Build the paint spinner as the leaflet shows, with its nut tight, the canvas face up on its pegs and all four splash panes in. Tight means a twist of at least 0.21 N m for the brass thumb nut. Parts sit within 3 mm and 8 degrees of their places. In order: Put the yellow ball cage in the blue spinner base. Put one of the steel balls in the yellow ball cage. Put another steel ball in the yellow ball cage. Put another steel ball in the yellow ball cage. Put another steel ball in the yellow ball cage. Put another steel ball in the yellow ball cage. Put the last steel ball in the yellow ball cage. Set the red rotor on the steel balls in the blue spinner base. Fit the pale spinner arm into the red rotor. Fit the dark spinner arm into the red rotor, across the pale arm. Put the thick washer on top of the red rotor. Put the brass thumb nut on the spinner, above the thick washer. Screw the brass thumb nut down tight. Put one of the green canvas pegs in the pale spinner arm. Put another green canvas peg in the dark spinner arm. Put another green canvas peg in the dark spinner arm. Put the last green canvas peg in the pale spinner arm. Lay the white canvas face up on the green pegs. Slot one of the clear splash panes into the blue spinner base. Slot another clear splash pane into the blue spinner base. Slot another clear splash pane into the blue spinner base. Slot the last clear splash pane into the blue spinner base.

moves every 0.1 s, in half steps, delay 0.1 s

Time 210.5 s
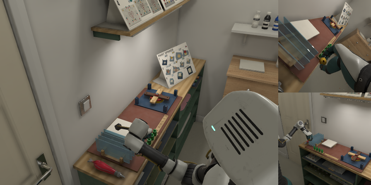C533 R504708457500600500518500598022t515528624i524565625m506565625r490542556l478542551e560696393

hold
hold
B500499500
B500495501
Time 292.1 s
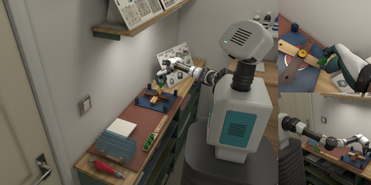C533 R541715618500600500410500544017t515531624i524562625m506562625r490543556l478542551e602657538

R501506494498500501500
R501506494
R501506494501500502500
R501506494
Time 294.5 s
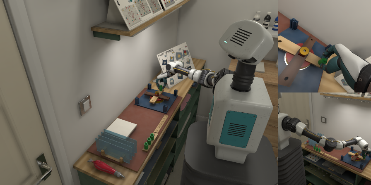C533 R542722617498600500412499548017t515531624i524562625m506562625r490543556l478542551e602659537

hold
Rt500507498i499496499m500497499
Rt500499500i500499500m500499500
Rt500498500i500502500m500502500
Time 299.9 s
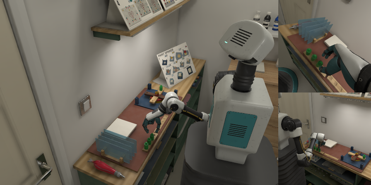C533 R520721492499598479400500505037t515521624i524573626m506572625r490540566l479539560e617701482

hold
R499514496
R499530493
R501536494
R498530497
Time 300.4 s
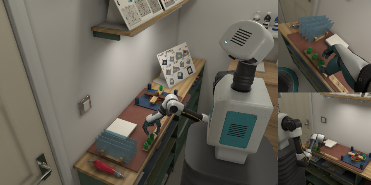C533 R520725492499598479400500505037t515521624i524573626m506572625r490540566l479539560e617702480

R499526498
R499518498
R499508498
R499502498
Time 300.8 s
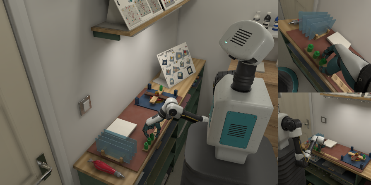C533 R520730492499598479400500505037t515521624i524573626m506572625r490540566l479539560e618702477

hold
Rt500505500i500494500m500495500
hold
Rt500505500i500494500m500495500
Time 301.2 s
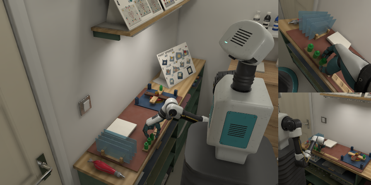C533 R520731492499598479400500505031t515523624i524569626m506570625r490540566l479539560e618702477

Rt500504500i500494500m500495500
Rt500504500i500494500m500495500
Rt500504500i500494500m500495500
Rt500505500i500493500m500495500
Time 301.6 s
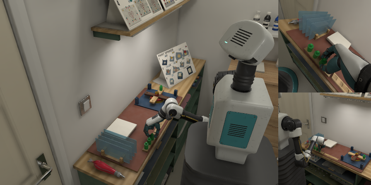C533 R520731492499598479400500505020t515528625i524562626m506564625r490540566l479539560e618702477

Rt500502499i499498499m500500499
Rt501507498i499496498m500498498r500500499l500500499
Rt502513496i498494497m500496497r500500497l501500497
Rt502515496i498492498m500494498
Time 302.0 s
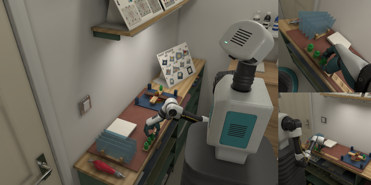C533 R520731492499598479400500505018t515529624i524561626m506562625r490540565l479539559e618702477

Rr500500497l501500497
Ri499492497r500500497
Rr500500497l500500498
Rt501514496r500500497l500500498
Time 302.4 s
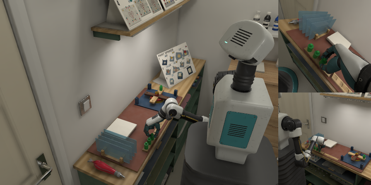C533 R520731492499598479400500505017t515530624i524560626m506562625r491540561l479539556e618702477

R499496498
R499488498r500501497l500501498
R497476500
R498468507500502500500
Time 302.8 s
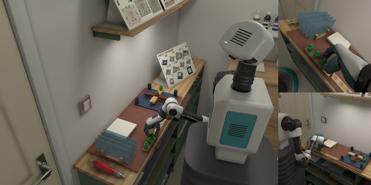C533 R520729492499598479400500505017t515530624i524560625m506562625r491540558l479540553e618702478

R498466520500504500500r499501499l500501499
R497474538500506500500
R496484559500510500500
R495490575500512500500r500501499l500501499
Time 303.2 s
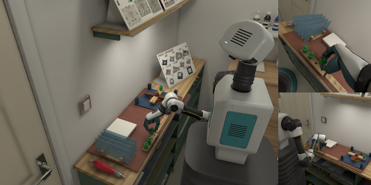C533 R520724498498598480400500509017t515530624i524560625m506562625r490541557l478541552e619700487

R496488585500514500500
R495486593500516500500
R495484603500518500500
R493484607500518500500
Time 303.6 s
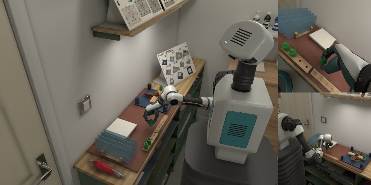C533 R519722517496598480402500520017t515530624i524560625m506562625r490542556l478542551e624687510

R493484605500518500500
R493484607501518502500
R495484606501518502500
R496484608500518500500
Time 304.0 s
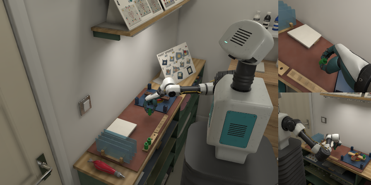C533 R518719540493598480405500532017t515530624i524560625m506562625r490542556l478542551e624669527

R494482609502518499500
R493482607503518500500
R493484605503518500500
R496486605500518500500
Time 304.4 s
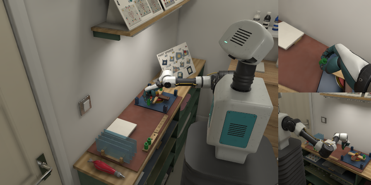C533 R517716564491598481410500544017t515530624i524560625m506562625r490542556l478542551e619663533

R497486602500518500500
R496484595503518500500
R497486589503516500500
R496486582502514499500
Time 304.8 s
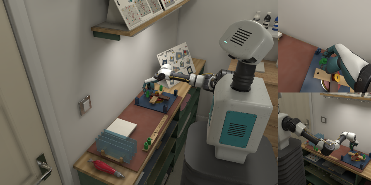C533 R516713586488598482417500555017t515530624i524560625m506562625r490542556l478542551e609665534

R496488572502512499500
R497488561502510499500
R498490552503510500500
R499494544503508500500
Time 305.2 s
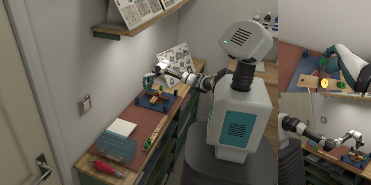C533 R515712601487598483422501562017t515530624i524560625m506562625r490542556l478542551e595666534

R499498534502506499500
R500506516502504499500
R501510504
R503508498
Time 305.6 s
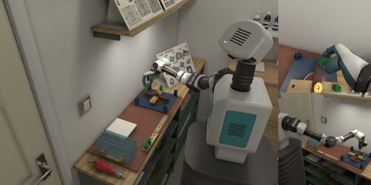C533 R514713607487598484424500565017t515530624i524560625m506562625r490542556l478542551e585663533

hold
R502496496
hold
hold
hold
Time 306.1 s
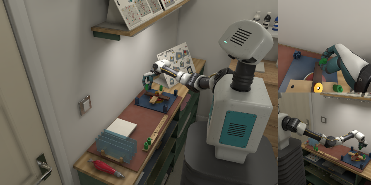C533 R514714608487598484424500565017t515530624i524560625m506562625r490542556l478542551e584664533

Rt503514496i498493498r500501500
hold
R506492495
hold
hold
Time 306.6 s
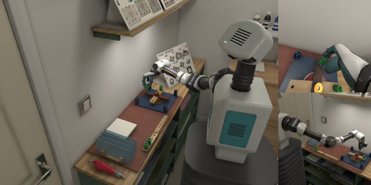C533 R514714608487598484424500565017t516530624i524561626m506562625r490543556l478542551e585664533

hold
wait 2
Rt500514496
hold
hold
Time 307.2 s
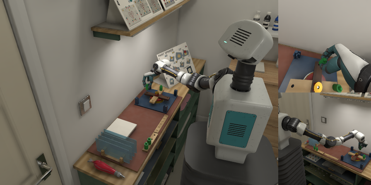C533 R515713608487598484424500565017t516530624i524561626m506562625r490543556l478542551e586664533

R502498496
R502502496
R502504496
R502504496
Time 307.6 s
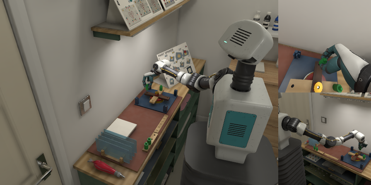C533 R515714608487598484424500565017t515530624i524561626m506562625r490543556l478542551e585664533

R503504495503500500500
R502504493
R503504495
R502504496
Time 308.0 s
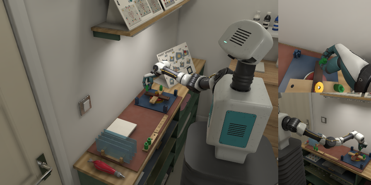C533 R515716607487598485424499565017t515530624i524561626m506562625r490543556l478542551e586665533

R502504496502500499500
R501506494
R501506494
R501506494
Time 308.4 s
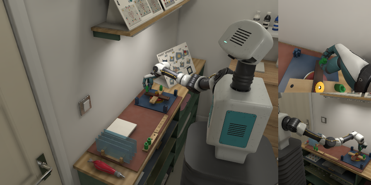C533 R515718607487598486424500565017t515530624i524561626m506562625r490543556l478542551e585665532

R502506496
R502506496
R502508496
R502506496
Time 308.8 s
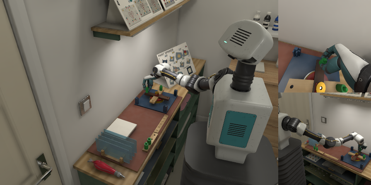C533 R515720607487598486424499565017t515530624i524561626m506562625r490543556l478542551e584666532

R502504496
hold
hold
hold
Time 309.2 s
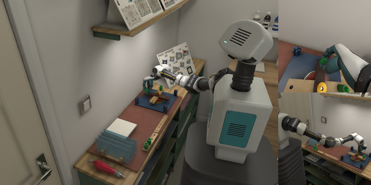C533 R515722607487598486424499565017t515530624i524561626m506562625r490543556l478542551e583666531

Rt500507498i499496499m500497499
Rt501500500i500499500m500499500
Rt500498500i500502500m500502500
Rt500496500i500504500m500504500
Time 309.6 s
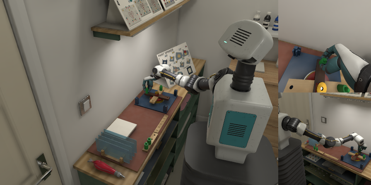C533 R515722607487598486424499565019t515529624i524562626m506563625r490543556l478542551e583666531

Rt500493500i500509500m500507500r500499502l500499501
Rt500495500m500506500r500500504l501498505
Rt500498500r500499504l500499503
Ri500501499r500497504l501498503
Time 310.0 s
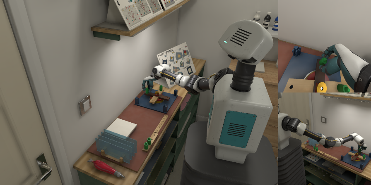C533 R515722607487598486424500565033t515523624i524570626m506570625r490542559l478540554e583666531

R502486496r500498504l501498503
R502474496r500498503
R502458496r500500502
R503442495r500500502l500500502
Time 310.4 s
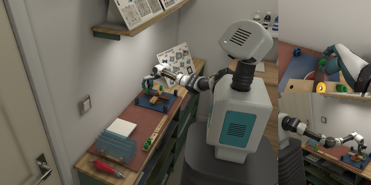C533 R515719607487598486424499565033t515523624i524571625m506570625r490539564l479538557e584666532

R503438495
R502442496
R502462496500500500500r500501501l500501501
R500478497
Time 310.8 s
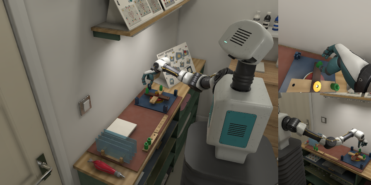C533 R515708607487598486424499565033t515523624i524571625m506570625r490540565l479538559e588664534

hold
R502496496
hold
hold
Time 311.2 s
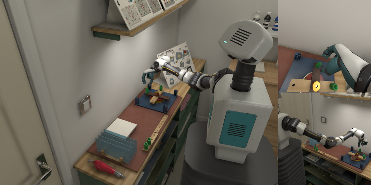C533 R515707607487598486424499565033t515523624i524571625m506570625r490541566l479539560e589663534

B500504498
B502514491
B504529483
B506543475
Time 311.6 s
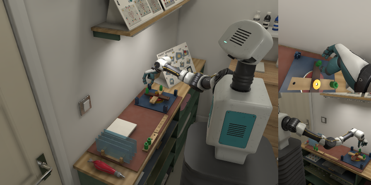C533 R517708606487598486425500566033t515523624i524571625m506570625r490541566l479539560e590663532

B507553469
B508558466
B508557467
B507549471
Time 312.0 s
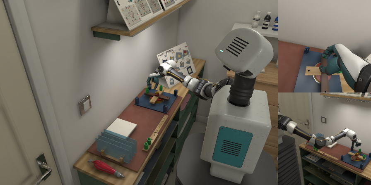C533 R524706589486598488431499573033t515523624i524571625m506570625r490541566l479539560e591663512

B505540476
B503526484
hold
hold
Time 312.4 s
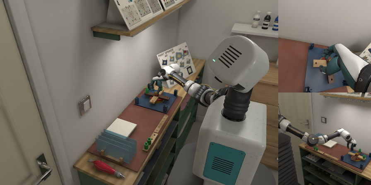C533 R529707580485598489436499577033t515523624i524571625m506570625r490541566l479539560e589663497

hold
R502498499
hold
hold
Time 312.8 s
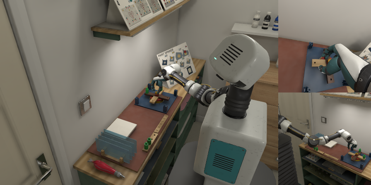C533 R529708582485598488436499577033t515523624i524571625m506570625r490541566l479539560e590663497

hold
hold
hold
R499500483500498500500t500498500i500502500m500502500
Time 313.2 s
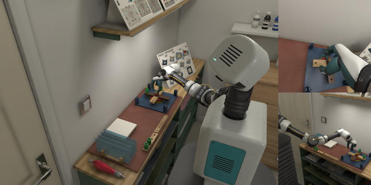C533 R529707580485598489436499577033t515523624i524571625m506570625r490541566l479539560e590663496

R496500465502494499500
R495502445503492498500
R492502432503490498500
R490506416503486498500
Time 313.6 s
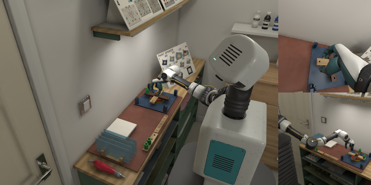C533 R528708573487599490433499574036t515521624i524573625m506572625r490541566l479539560e597665495

R487508406502484496500
R486512399502484496500
R485512394502484496500
R485512394503482498500
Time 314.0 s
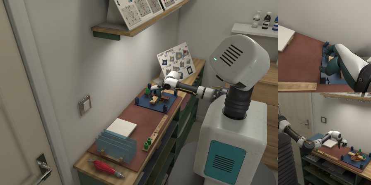C533 R526711553491599491425499566036t515521624i524573625m506572625r490541566l479539560e611664492

R484512396503482498500
R484512396503482498500
R484512396502484496500
R485512394503482495500
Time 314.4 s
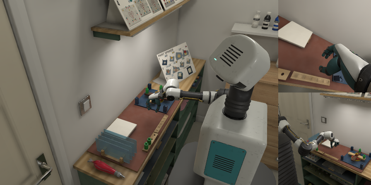C533 R523714532494600493417499556036t515521624i524573625m506572625r490541566l479539560e619664489

R484512396505482496500
R485512397503484498500
R483512398503484498500
R484510406505484496500
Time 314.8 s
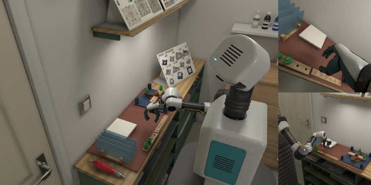C533 R520717510497600496411499546036t515521624i524573625m506572625r490541566l479539560e620676480

R484508416503486498500
R487508426503488498500
R489508435503488498500
R491506443502490499500
